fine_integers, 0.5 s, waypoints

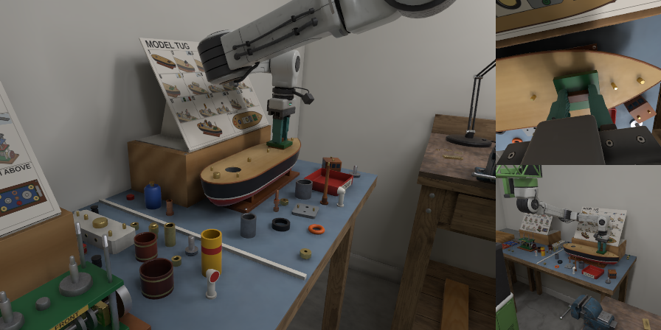R 607 -429 130, 2 1 -100, -22 -98 -1, 31. Base. Camera 397 559 376, 29 -90 -32, -95 -31 3
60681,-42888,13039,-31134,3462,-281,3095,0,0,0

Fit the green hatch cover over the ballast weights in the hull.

60656,-42954,12383,-31238,3464,-66,2406,8,-17,1
